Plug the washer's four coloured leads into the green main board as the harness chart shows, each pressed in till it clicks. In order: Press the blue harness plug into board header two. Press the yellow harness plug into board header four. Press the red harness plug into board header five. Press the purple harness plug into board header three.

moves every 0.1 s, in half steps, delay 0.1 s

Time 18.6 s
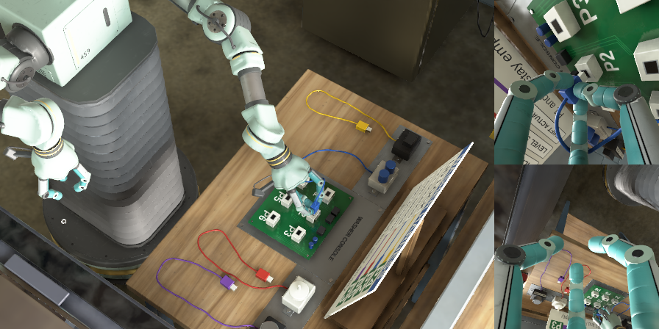C558 R393854461500600500558499581033t500474647i521512647m479512647e325784478 L529908479549580466435560546009t500505641i516496645m484497645e478841564

L498506505
L498508505
L498510505
hold
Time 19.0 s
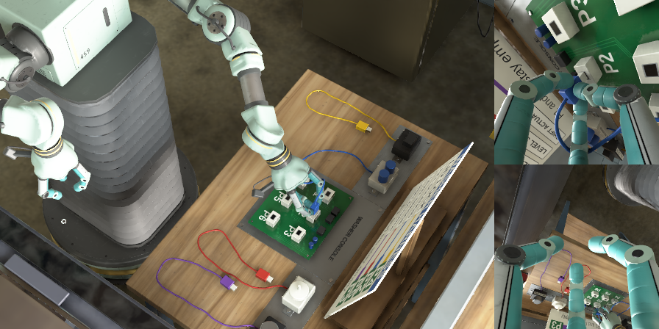C558 R393854461500600500558499581033t500474647i521512647m479512647e325784478 L528909479550580466435560546009t500504640i516496645m484497645e477842564

hold
hold
L500500504
L498492505
L498486505
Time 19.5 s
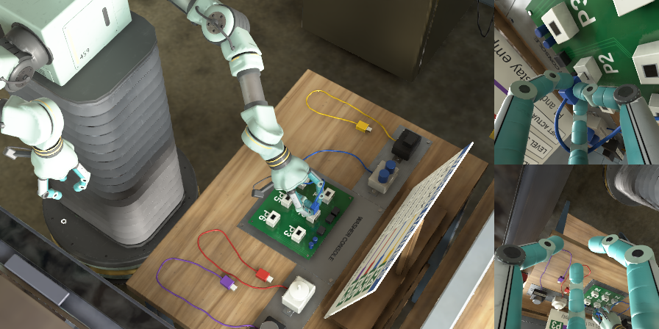C558 R393854461500600500558499581033t500474647i521512647m479512647e325784478 L528909479550580466435560546009t500504640i516496645m484497645e477842563

L498482505
L498482505
L498486505
hold
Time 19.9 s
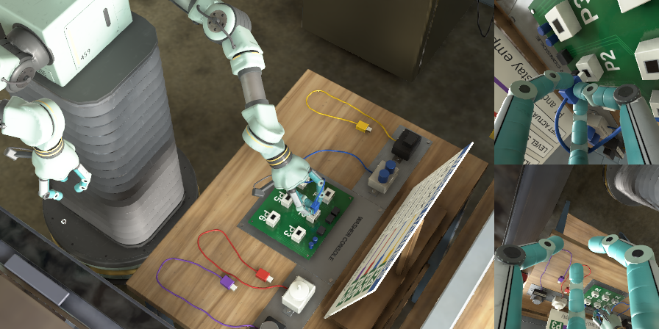C558 R393854461500600500558500581033t500474647i521512647m479512647e325784478 L529908479549580466435560546009t500505641i516496645m484497645e478840564

hold
hold
L498498505
hold
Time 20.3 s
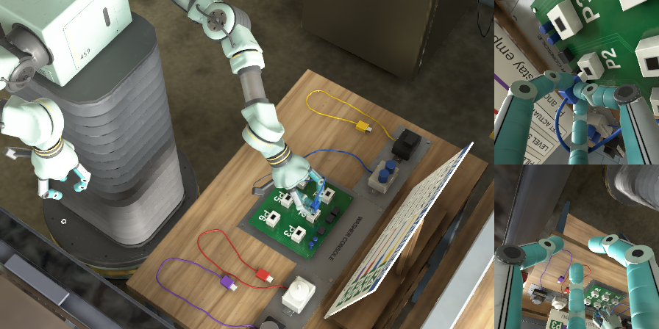C558 R393854461500600500558499581033t500474647i521512647m479512647e325784478 L529907479549580466435560546009t500505641i516496645m484497645e478840564

hold
hold
L498498507
L498502507
L498504507
